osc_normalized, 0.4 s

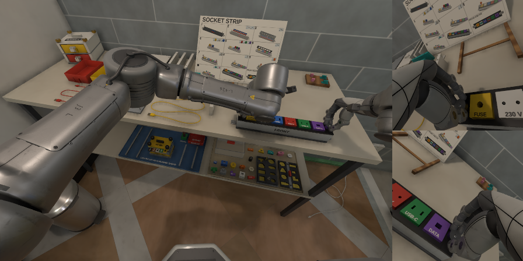R 536 -512 916, 0 0 -100, 98 -20 0, 16, tips 16 32 134, 24 63 135, 8 65 135, -11 44 68. L 617 -204 916, 0 0 -100, -98 -22 0, 14, tips 16 -33 134, 27 -62 135, 5 -64 134, -11 -44 65. Base. Camera 133 -6 1362, 66 -2 -75, -3 -100 0

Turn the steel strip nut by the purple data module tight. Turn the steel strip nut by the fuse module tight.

[0.000, 0.001, 0.001, 0.004, 0.000, -0.375, 1.00, 0.001, 0.005, -0.004, 0.000, 0.000, 0.000, -0.001, -0.011, -0.006, 0.000, 0.007, -0.025, 0.001, 0.001, -0.003, 0.007, 0.001, -0.370, 1.00, 0.003, -0.037, -0.028, -0.003, 0.017, -0.015, 0.001, 0.016, -0.015, 0.000, -0.010, -0.024, 0.000, 0.000, 0.000]
